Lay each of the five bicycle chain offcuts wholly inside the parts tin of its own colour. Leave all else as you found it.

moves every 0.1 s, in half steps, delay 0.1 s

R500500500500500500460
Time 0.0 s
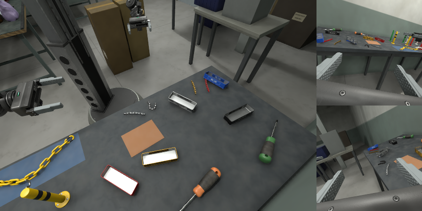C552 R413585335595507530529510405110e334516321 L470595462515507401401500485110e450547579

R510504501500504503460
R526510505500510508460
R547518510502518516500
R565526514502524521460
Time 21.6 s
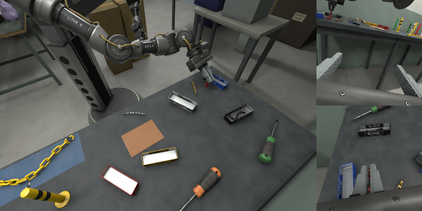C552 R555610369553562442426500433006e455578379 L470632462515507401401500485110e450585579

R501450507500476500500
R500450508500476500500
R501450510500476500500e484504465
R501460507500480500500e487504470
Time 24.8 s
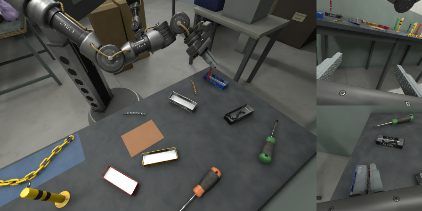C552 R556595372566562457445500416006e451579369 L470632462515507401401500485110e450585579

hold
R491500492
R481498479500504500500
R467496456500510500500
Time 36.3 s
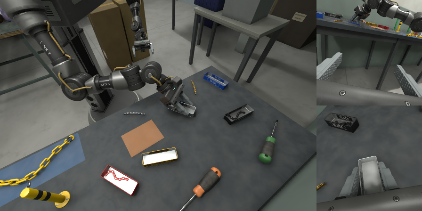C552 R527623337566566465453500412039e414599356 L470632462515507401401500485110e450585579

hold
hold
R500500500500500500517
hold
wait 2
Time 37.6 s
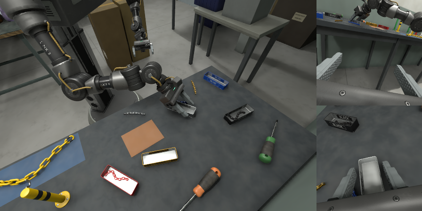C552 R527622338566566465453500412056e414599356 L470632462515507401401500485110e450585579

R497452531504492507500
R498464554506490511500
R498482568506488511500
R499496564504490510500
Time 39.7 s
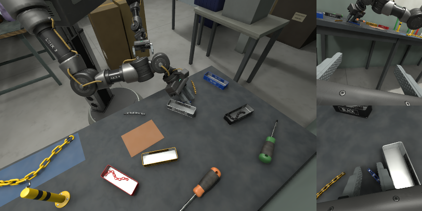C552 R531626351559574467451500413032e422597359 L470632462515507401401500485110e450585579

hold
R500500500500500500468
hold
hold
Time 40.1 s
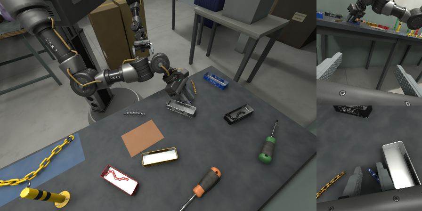C552 R531626351559574467451500413016e422597359 L470632462515507401401500485110e450585579

hold
hold
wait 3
R500484500
R500468500
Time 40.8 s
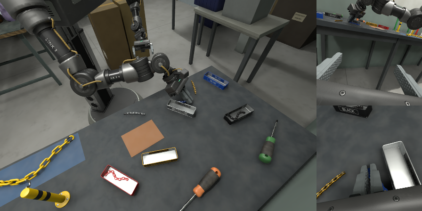C552 R531626351559574467451500413006e422597359 L470632462515507401401500485110e450585579

R499446499501498499500
R496432501500496497500
R491424497497492494500
R489424497494490492500
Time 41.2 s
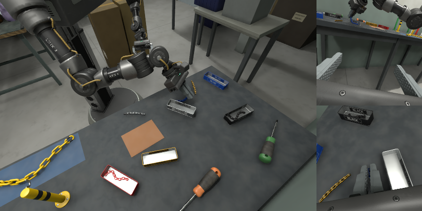C552 R530614351560573468453501412006e423597360 L470632462515507401401500485110e450585579

R487424496496486490500
R486428497496486490500
R487440499497488492500
R490456499496492493500
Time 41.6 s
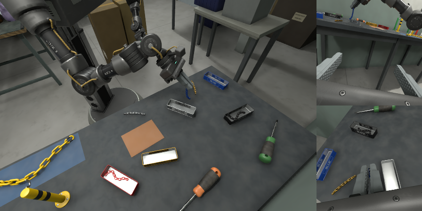C552 R527600351568568472461501408006e422600365 L470632462515507401401500485110e450585579

R496478499
R499492499
R500498497
hold
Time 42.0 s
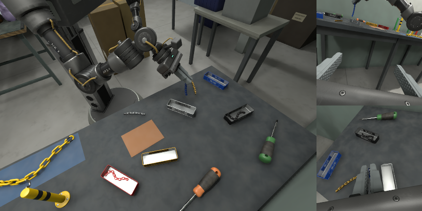C552 R527595350570566472463500407006e423600367 L470632462515507401401500485110e450585579

hold
hold
hold
hold
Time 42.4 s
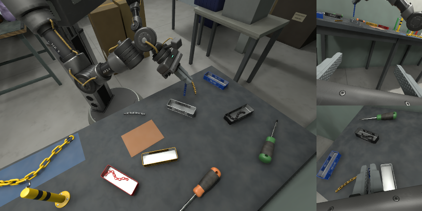C552 R527595350570566472463500407006e423600367 L470632462515507401401500485110e450585579

hold
hold
hold
hold
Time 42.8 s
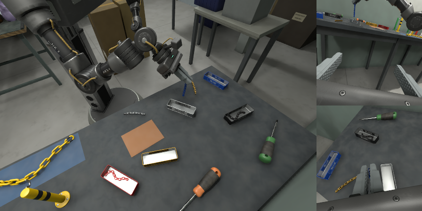C552 R527595350570566472463500407006e423600367 L470632462515507401401500485110e450585579

hold
hold
hold
hold
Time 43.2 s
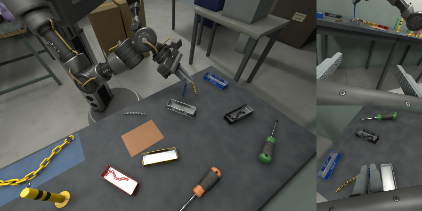C552 R527595350570566472463500407006e423600367 L470632462515507401401500485110e450585579

hold
hold
hold
hold
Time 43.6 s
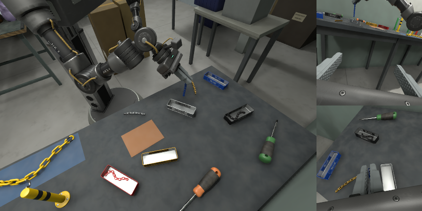C552 R527595350570566472463500407006e423600367 L470632462515507401401500485110e450585579

hold
hold
hold
hold
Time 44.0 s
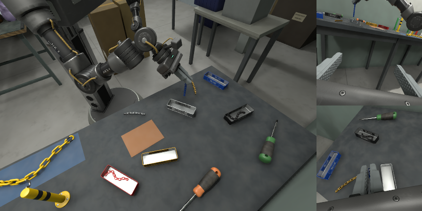C552 R527595350570566472463500407006e423600367 L470632462515507401401500485110e450585579

R509498508500498500500
R519494521501494499500
R537492539500490497500
R551490556499488496500
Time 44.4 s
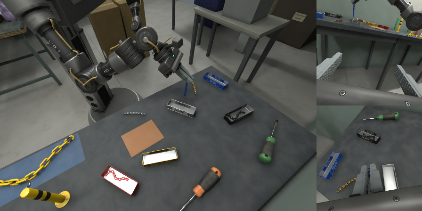C552 R529595353571565475466501406006e425599368 L470632462515507401401500485110e450585579

R564486569499486496500
R573484577499482496500e554476522
R578482586499480496500e560470525
R578482586499480496500e558464515
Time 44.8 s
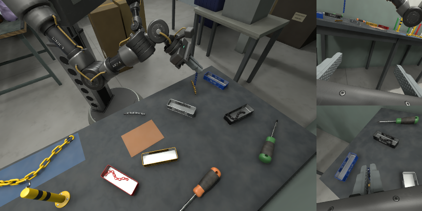C552 R541592365575564480474500403006e432595369 L470632462515507401401500485110e450585579

R574488579500482494500
R568496573501482496500
R557510562501486496500
R544524549500488497500
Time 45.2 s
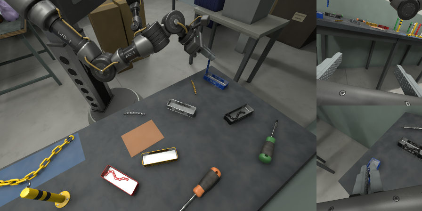C552 R557590383579561491488500401006e446586373 L470632462515507401401500485110e450585579

R530540529500492497500
R519550515
R511556500e493506501
R508558491500498500500e493508501
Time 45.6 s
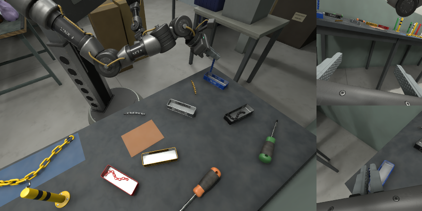C552 R563599389580560494493500400006e447586373 L470632462515507401401500485110e450585579

R511554483
R515550476
R520548472
R522544469
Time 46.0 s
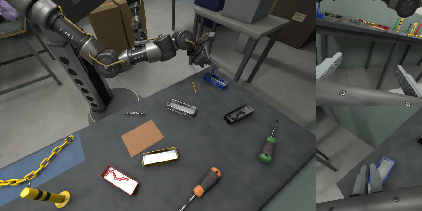C552 R566610385580560495493500400006e447585373 L470632462515507401401500485110e450585579

R521538470
R518534473
R513522482
R508514489
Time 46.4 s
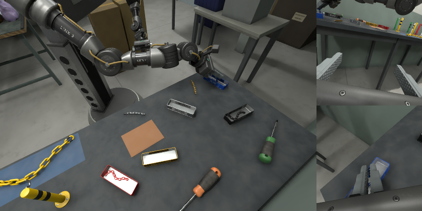C552 R571617379580560495493500400006e450582372 L470632462515507401401500485110e450585579

hold
R501502499
hold
hold
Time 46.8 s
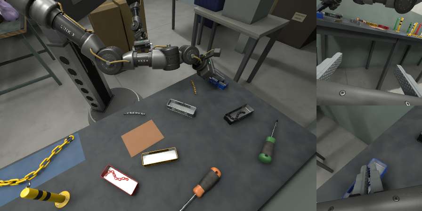C552 R571619378580560495493500400006e450582373 L470632462515507401401500485110e450585579

hold
R499498501500500500518
hold
R499500499
hold
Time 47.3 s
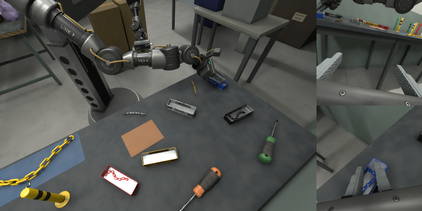C552 R571618378580560495493500400024e450582373 L470632462515507401401500485110e450585579

hold
R500500500
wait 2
R487488504500506500512
R476476507500510500500
R462470510500518500500
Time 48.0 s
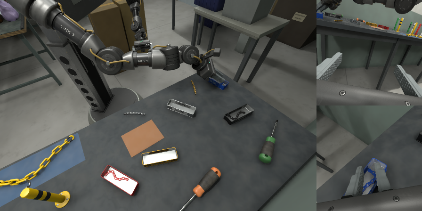C552 R570617379580560493491500400024e448584372 L470632462515507401401500485110e450585579

R456468510501528501500
R455478512500536503500
R459484510500540503500
R460494509503540503500
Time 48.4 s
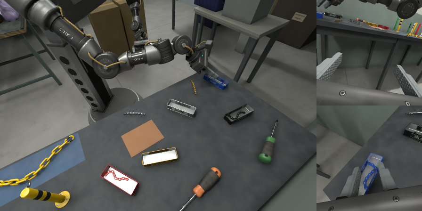C552 R561612381576561477471500404036e445587372 L470632462515507401401500485110e450585579

R460496506503542503500
R460496506500542503500
R459496507500544503500
R458498509500544503500
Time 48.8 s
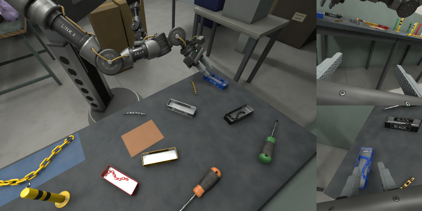C552 R554611382567563461449501414036e448584373 L470632462515507401401500485110e450585579

R455502509500542503500
R446508512500538503500
R439516516501534501500
R445520516501526501500
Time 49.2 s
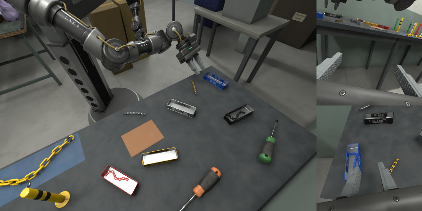C552 R543612384551564443425501433036e456576374 L470632462515507401401500485110e450585579

R456520513501518501500
R475512506500510503500
hold
hold
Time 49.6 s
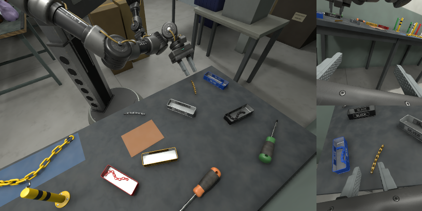C552 R535615387544565438419500442036e457575374 L470632462515507401401500485110e450585579

R500500500
hold
R503508494
R510522484
R513534479
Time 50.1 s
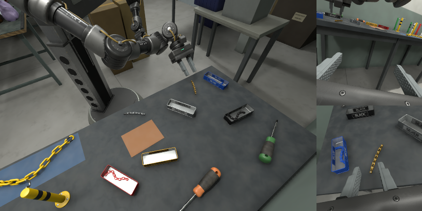C552 R536616386544565438418500442036e456576375 L470632462515507401401500485110e450585579

R513538479e483526523
R510534484e486524523
R504532493
R501524499
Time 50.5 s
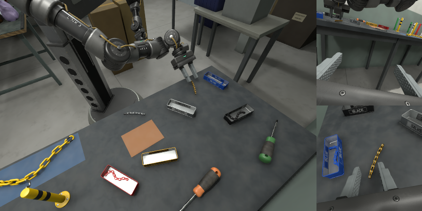C552 R538624382544565438418500442036e453581379 L470632462515507401401500485110e450585579

R500510500
hold
hold
hold
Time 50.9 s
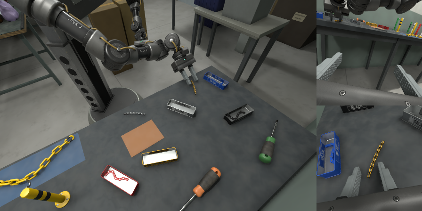C552 R538626382544565438418500442036e452582379 L470632462515507401401500485110e450585579

R500500500500500500464
hold
hold
hold
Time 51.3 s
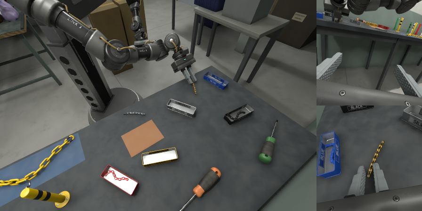C552 R538626382544565438418500442011e452582379 L470632462515507401401500485110e450585579

hold
hold
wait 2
R500484500
R500466500
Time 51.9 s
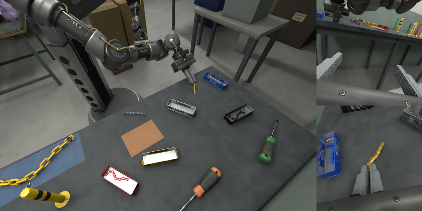C552 R538625382544565438418500442006e453581379 L470632462515507401401500485110e450585579

R500442497500494500500
R501428493500488500500
R503422491500480500500
R503424489500472500500
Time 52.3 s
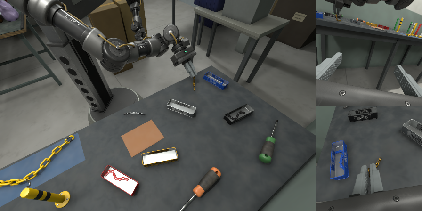C552 R538612381549565442423500436006e455576369 L470632462515507401401500485110e450585579

R504426487500468500500
R504430487500468500500
R504442490500472500500
R503456491499480499500
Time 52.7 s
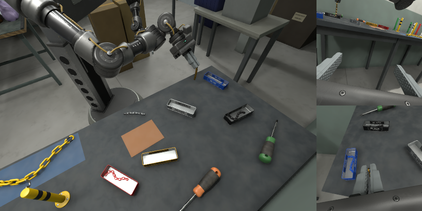C552 R539599380559565452437500422006e451575360 L470632462515507401401500485110e450585579

R501476496499488499500
R501492499
hold
hold
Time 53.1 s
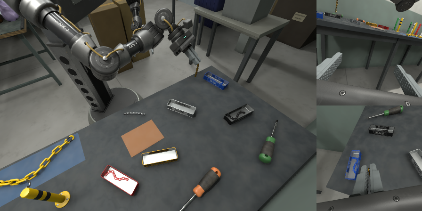C552 R539595379563564456443500418006e449576358 L470632462515507401401500485110e450585579

hold
hold
hold
hold
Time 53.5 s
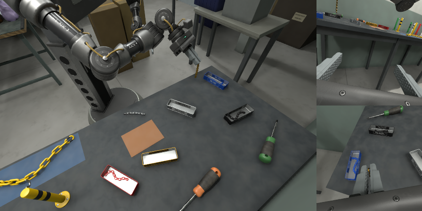C552 R539595379563564456443500418006e449576358 L470632462515507401401500485110e450585579

hold
hold
hold
hold
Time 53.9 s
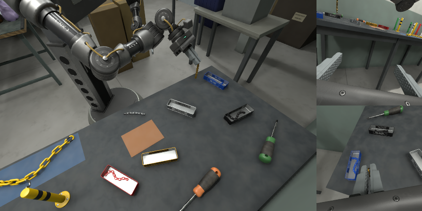C552 R539595379563564456443500418006e449576358 L470632462515507401401500485110e450585579

hold
hold
hold
hold
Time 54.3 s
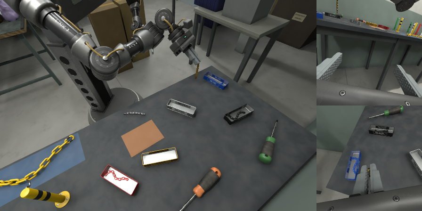C552 R539595379563564456443500418006e449576358 L470632462515507401401500485110e450585579

hold
hold
hold
hold
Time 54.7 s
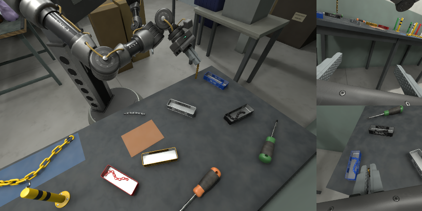C552 R539595379563564456443500418006e449576358 L470632462515507401401500485110e450585579

hold
hold
hold
hold
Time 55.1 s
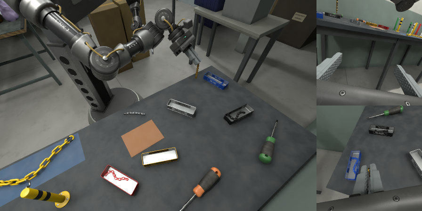C552 R539595379563564456443500418006e449576358 L470632462515507401401500485110e450585579

hold
hold
hold
hold
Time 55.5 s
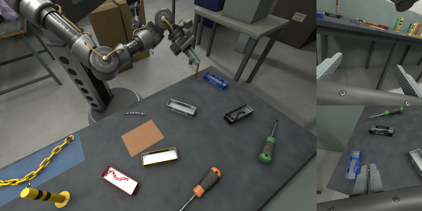C552 R539595379563564456443500418006e449576358 L470632462515507401401500485110e450585579

hold
hold
hold
hold
